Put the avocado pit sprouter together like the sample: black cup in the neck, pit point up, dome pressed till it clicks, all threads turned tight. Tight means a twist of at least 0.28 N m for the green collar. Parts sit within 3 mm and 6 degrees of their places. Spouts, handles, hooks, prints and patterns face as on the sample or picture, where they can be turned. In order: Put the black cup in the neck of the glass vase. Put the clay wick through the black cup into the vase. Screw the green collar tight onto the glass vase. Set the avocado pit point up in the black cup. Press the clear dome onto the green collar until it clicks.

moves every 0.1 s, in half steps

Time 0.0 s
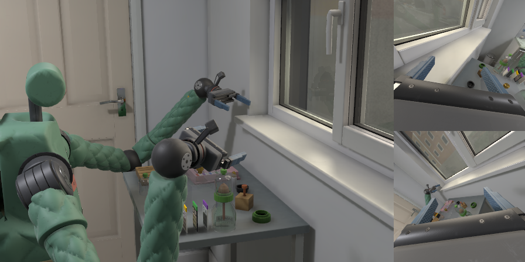C514 R516587560558507581572543445110e457703501 L541604759563522426423504436110e418679816

R498496501 L498498501
R498494501 L498494501
R498488501e501492502 L498488501e506494495
R496478501e499482502 L496478499e506484495
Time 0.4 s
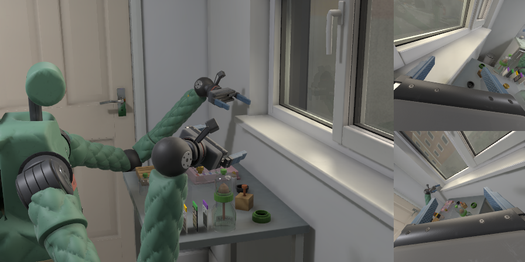C514 R516585560558507581571543445110e457702501 L541603759563522426423504436110e418678816

R496468501e499472504 L496468499e504472495
R496460501e499464504 L496460501e503464497
R498450501e502454501 L498450501e506456495
R498444501e505448497 L498444501e509454497
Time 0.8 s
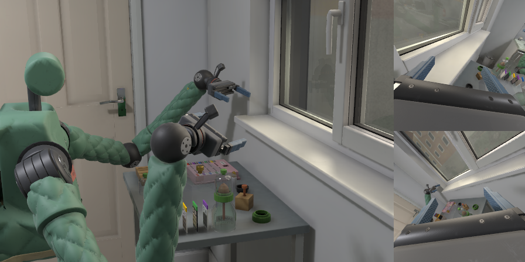C514 R516577560558507581571543445110e457695501 L541594758563522426423504436110e418670816

R498442501e506446495 L498444501e511452497
R498446501e503450497 L498448501e507454496
R498454501e499458502 L498454501e506458495
R498454501e499458502 L498454501e506458495
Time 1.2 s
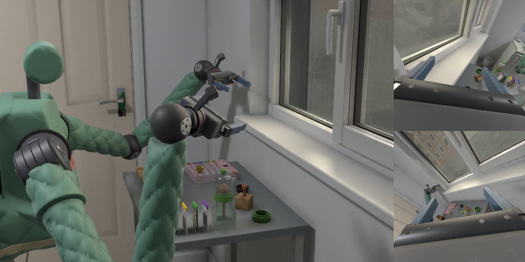C514 R516566560558507581571543445110e457684500 L541584759563523426423504436110e418661816

R496452501e501458502 L498452501e506458495
R496456501e501460502 L498456501e506460495
R498456501e501462502 L498456501e506462495
R498458501e499462502 L496458501e506462495
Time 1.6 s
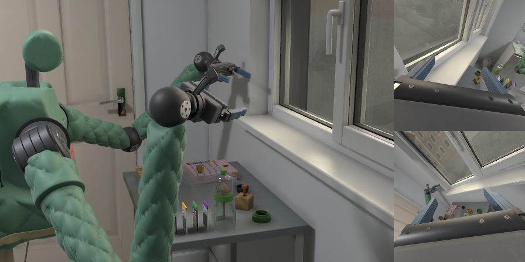C514 R516558560558507581571543445110e458675500 L541575759563522426423504436110e418652816

R496454501e502460501 L496456501e506462495
R496454501e502458501 L498454501e507460496
R498458501e501462502 L498458501e507462496
R498458501e499462502 L498458501e506464495
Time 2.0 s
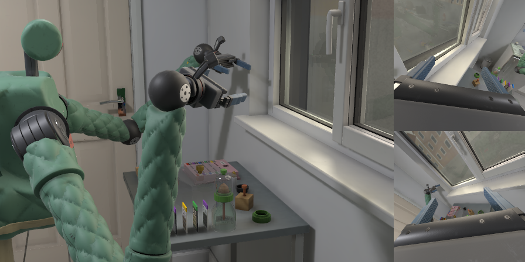C514 R516549560558507581571543445110e458667500 L541566759563523426423504436110e418643816

R498458501e499462504 L498460501e506464495
R496456501e499460504 L496456501e506462495
R496456501e501460504 L496456501e506460495
R496452501e502456501 L496452501e507458496
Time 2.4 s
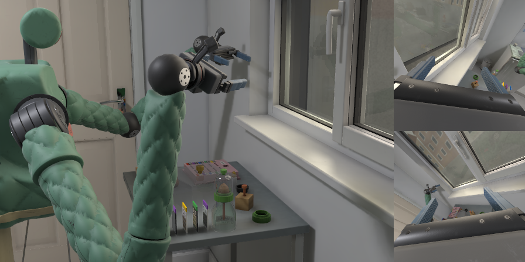C514 R516540560558507581571543445110e457658500 L541558758563523426423504436110e418635816

R498454501e502458501 L498454501e507460496
R498456501e501460502 L498456501e508462494
R498456501e501460502 L498456501e506462493
R498452501e501458502 L498454501e506458495
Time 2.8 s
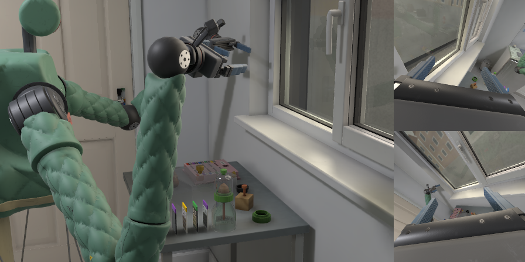C514 R516531560558507581571543445110e457649500 L541549758563522426423504436110e418626816

R496454501e499458502 L496454501e506458495
R496460501e498466506 L495462503e504464495
R496470501e497474510 L497470503e502470494
R498480501e498484508 L498480501e504482495
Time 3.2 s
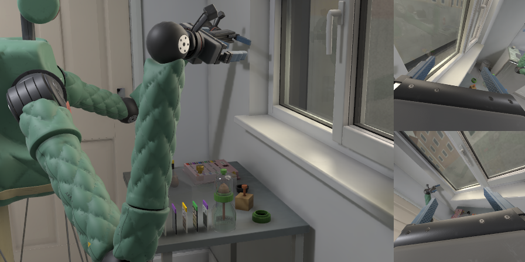C514 R516525560558507581571543445110e457642501 L541542759563522426423504436110e418618816

hold
R498494501
hold
hold
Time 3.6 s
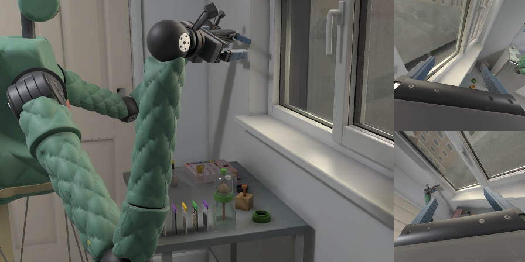C514 R516524560558507581571543445110e457641501 L541542758563523426423504436110e418617816

hold
B499500500
B492501500
B478504500
B463506500
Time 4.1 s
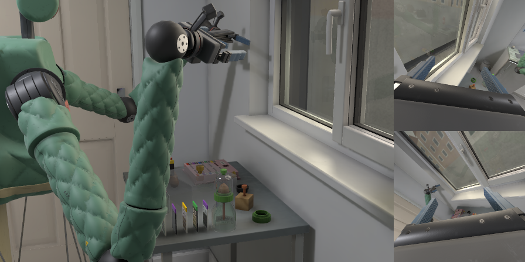C514 R514525560558508581571544445110e453641500 L539543758563523426423503436110e413617816

B451508500
B443509500
B441509500
B447508500
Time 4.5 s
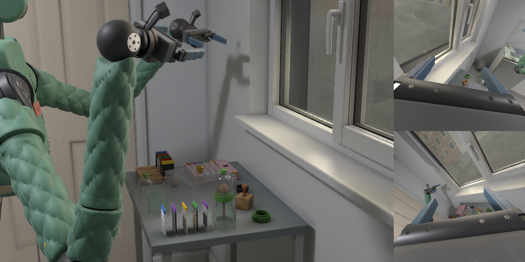C514 R488523558558507581572543445110e431641498 L513540756563522426423505436110e391616814

B455507500
B468505500
B484502500
hold
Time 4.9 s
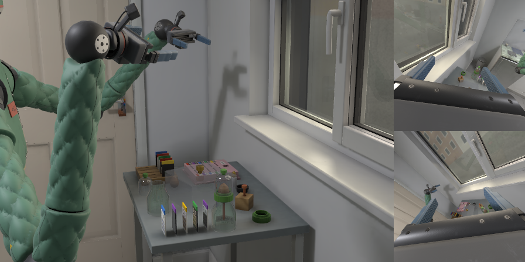C514 R476524556558507581571543445110e417641497 L501541755563522426423504436110e378617811

hold
hold
hold
hold
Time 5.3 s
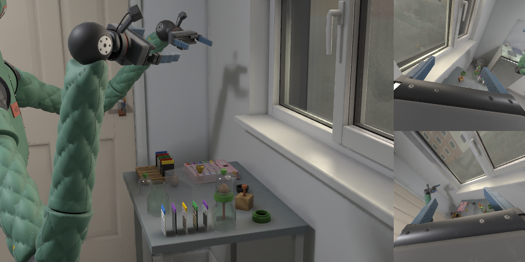C514 R477524556558508581571543445110e417641497 L502542754563523426423504436110e377617812

hold
hold
hold
hold
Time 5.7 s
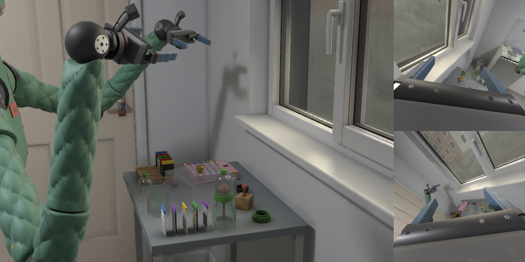C514 R476524556558507581571543445110e416641497 L501541754563523426423504436110e377617812

hold
L502506492503500503500
L510520482507502506494
L525540466514502510500
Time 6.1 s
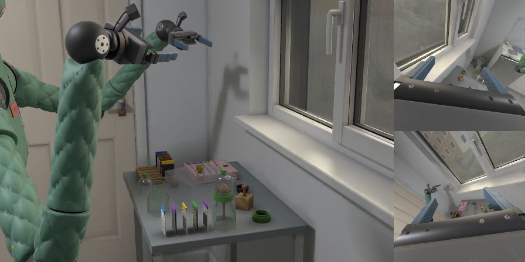C514 R476524556558507581571543445110e417641497 L502543753563525426423504436110e379616811

L540558451521502515495
L548568444524504518500
L550574438525504520494
L548574437525504520500
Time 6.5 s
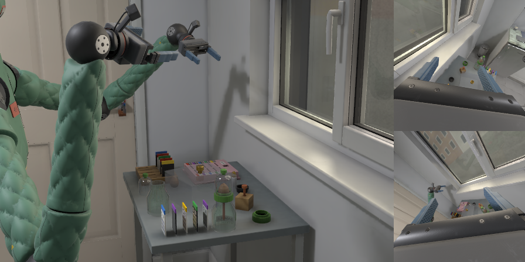C514 R476524556558507581571543445110e417641497 L512558741556544430421504439093e387612808

L548574439525504520495
L547576441527504521500
L546578443527504521495
L543580446525504520500e565488451
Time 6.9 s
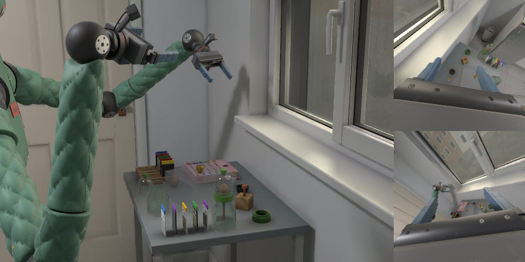C514 R476524556558507581571543445110e417641496 L523574728546564438418503443083e399607801

L540586451523504520496e561494449
L534592458523504520500e554496452
L530596463524504518495e549498454
L526598470524502518500e542502456
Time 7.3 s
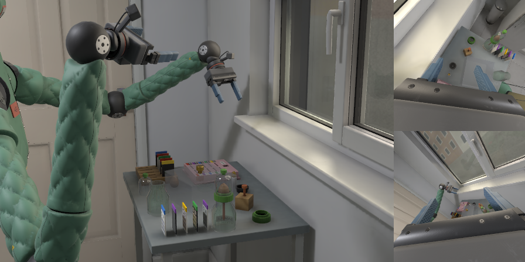C514 R476524556558507581571543445110e417641496 L531593719534579449416501446074e409606793

L521604473522502517500
L518602476514502510500
L517606478507502504500
L513602483
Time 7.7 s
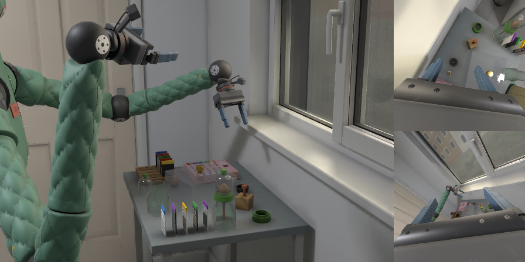C514 R476524556558507581571543445110e417641496 L536616713526587458415500447074e413610787

L510604486
L507606490
L507610490
L505608491e495552469
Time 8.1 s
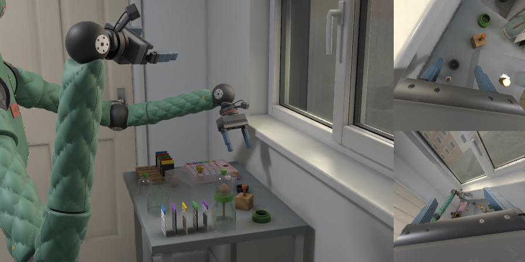C514 R476524556558507581571543445110e417641496 L538639710526587458415500447074e411619784

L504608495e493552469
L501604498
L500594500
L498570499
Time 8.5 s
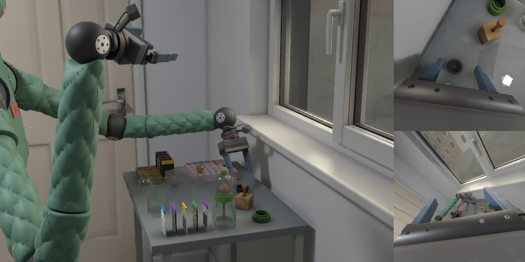C514 R476524556558507581571543445110e417641496 L539661709526587458415500447074e408628780

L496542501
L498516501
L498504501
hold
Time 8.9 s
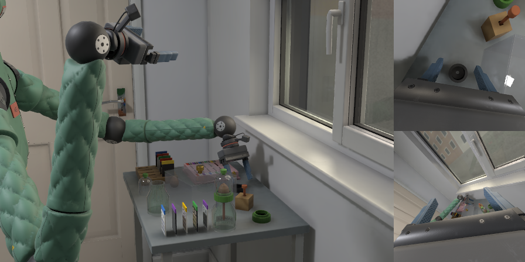C514 R476524556558507581571543445110e417641496 L539667709526587458415500447074e407631779

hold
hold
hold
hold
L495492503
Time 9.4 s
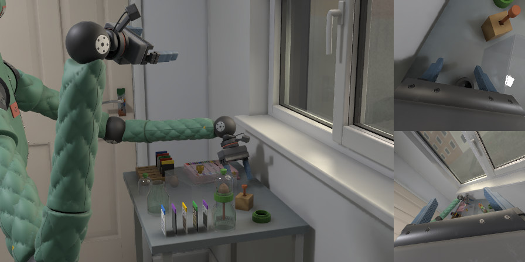C514 R476524556558507581571543445110e417641496 L539667709526587458415500447074e407631779

hold
hold
hold
L498482501
L498464501
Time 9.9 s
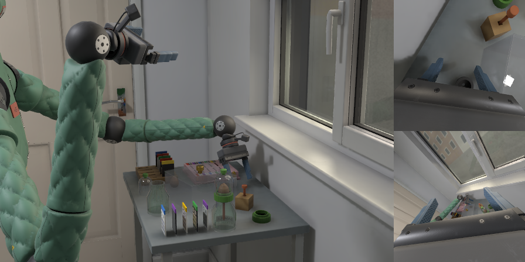C514 R476524556558507581571543445110e417641496 L539666709526587458415500447074e407630779

L497434503
L495412503
L491402503
L488412505500502500500
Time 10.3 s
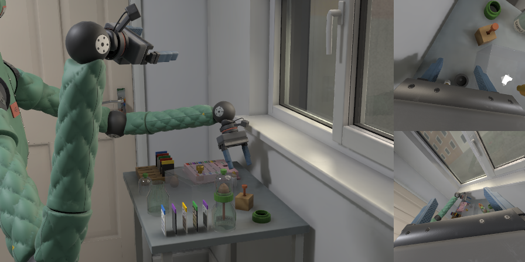C514 R476524556558507581571543445110e417641496 L538650710526587458415500447074e409624782

L489438503502514499500e519478493
L489462503507528498500
L487478502509538498500
L488480505509538498500
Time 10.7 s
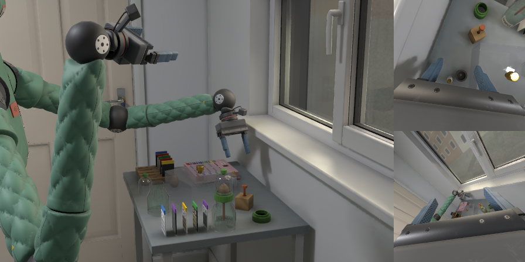C514 R476524556558507581571543445110e417641497 L536641710520588458408503462074e411619783

L488482505509538498500
L486484504509538498500
L486490504509538498500
L486492506509536498500
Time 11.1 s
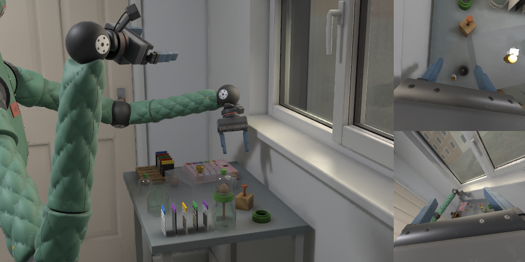C514 R476524556558507581571543445110e417641497 L534638711510591460401506488074e415614783

L486494506509538498500
L485496508509538498500
L485498508509538498500
L483502507509536498500
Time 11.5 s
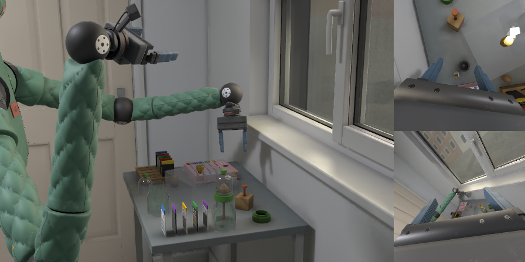C514 R476524556558507581571543445110e417641497 L532638712500593464401507516074e417610782

L483504507509536497500
L485504508509538497500
L487506509509538498500
L487506509509538498500
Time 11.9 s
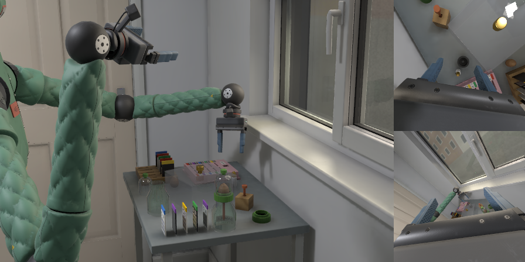C514 R476524556558507581571543445110e417641496 L529640713493595471409506542074e419607782

L488510507511538499500
L488510507511536499500
L488512507509536498500
L489514509509536498500e513500483
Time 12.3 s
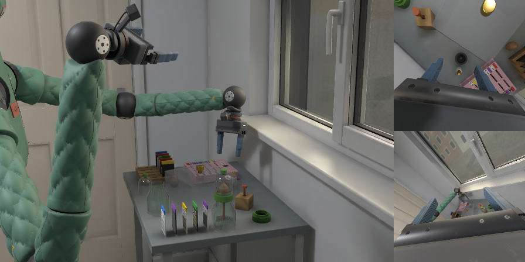C514 R476524556558507581571543445110e417641496 L527643715488597480424503565074e420605781

L489518507509538498500
L492522506509536498500
L489536507505524497500
L488556507502512499500
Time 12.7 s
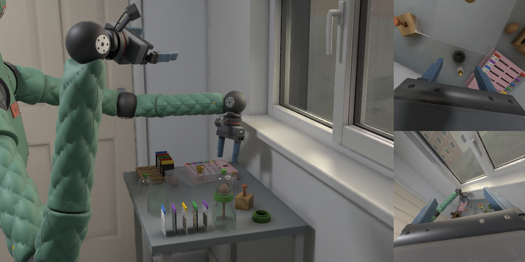C514 R476524556558507581571543445110e417641496 L526648716485598489441500581074e421605780

L490578505
L493586502500502500500
L495570503
L498542501
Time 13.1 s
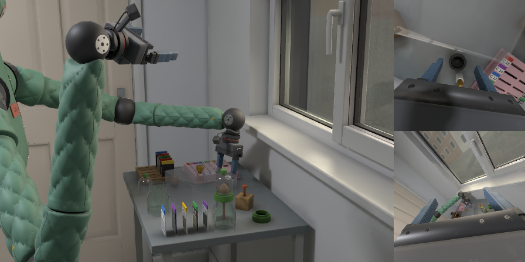C514 R476524556558507581571543445110e417641496 L524665716485598490443500582074e419611779

L498516501
L496504501
hold
hold
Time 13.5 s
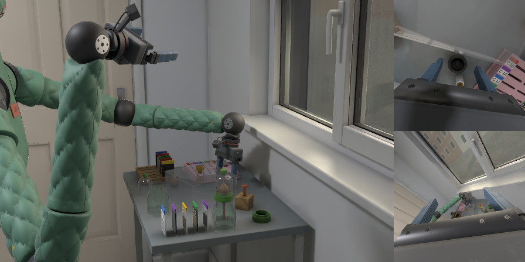C514 R476524556558507581571543445110e417641496 L524667716485598490443500582074e418612779

hold
L500512500501500498494
L502524499501500498492
L500530500
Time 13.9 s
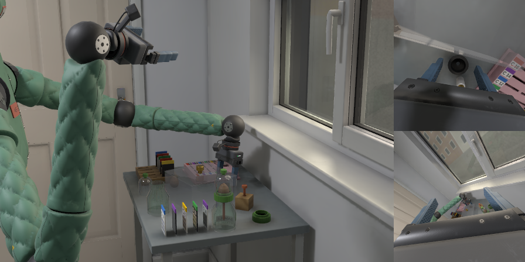C514 R476524556558507581571543445110e417641496 L525671716486598490443500582066e419613779

L499524502
L498516501
L498506501500500500482
hold
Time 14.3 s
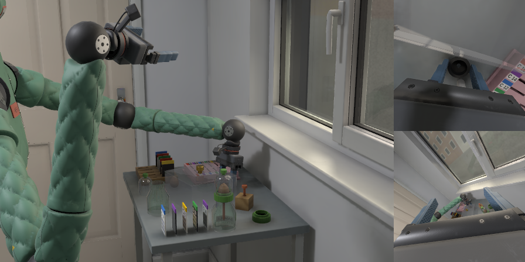C514 R476524556558507581571543445110e417641496 L525674716486598490443500582050e418615778

L498498501
hold
L498498501500500500497
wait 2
L498484501
L498466501
L499436502e512484493
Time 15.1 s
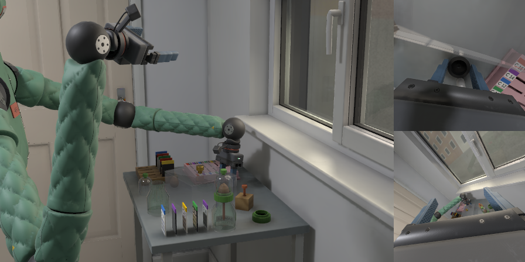C514 R476524556558507581571543445110e417641496 L525672716485598490443500582050e419614778

L498410499
L497392497
L495388496
L495386496
